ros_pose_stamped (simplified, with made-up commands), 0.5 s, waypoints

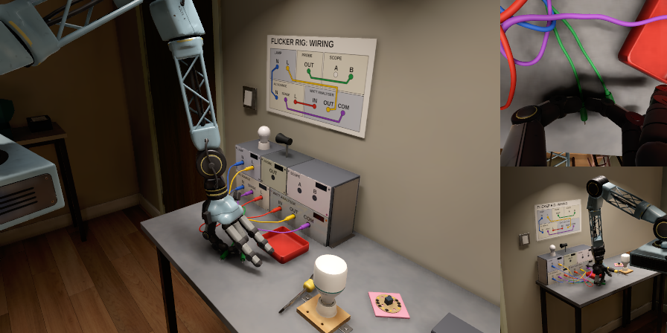R 579 -103 6, 3 -18 -98, 13 -97 18, 3, tips 0 -15 157, 30 122 159, 0 11 160, -30 119 162. Base. Camera -19 -688 620, 71 59 -38, 64 -77 -1
pose: {position: {x: 0.5785, y: -0.1027, z: 0.0055}, orientation: {x: 0.994, y: 0.066, z: 0.007, w: 0.090}}
gripper: {position: 0.0027}
thumb: {thumb_x: 0.0000, thumb_y: -0.0149, thumb_z: 0.1571}
index: {index_x: 0.0303, index_y: 0.1221, index_z: 0.1594}
middle: {middle_x: 0.0000, middle_y: 0.0111, middle_z: 0.1600}
ring: {ring_x: -0.0303, ring_y: 0.1188, ring_z: 0.1621}
base: {forward: 0.0000, left: 0.0000, turn_left: 0.000}

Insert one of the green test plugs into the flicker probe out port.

pose: {position: {x: 0.5787, y: -0.1027, z: 0.0253}, orientation: {x: 0.994, y: 0.067, z: 0.007, w: 0.091}}
gripper: {position: 0.0000}
thumb: {thumb_x: 0.0000, thumb_y: -0.0120, thumb_z: 0.1560}
index: {index_x: 0.0303, index_y: 0.1192, index_z: 0.1619}
middle: {middle_x: 0.0000, middle_y: 0.0044, middle_z: 0.1570}
ring: {ring_x: -0.0303, ring_y: 0.1187, ring_z: 0.1618}
base: {forward: 0.0003, left: 0.0000, turn_left: -0.001}
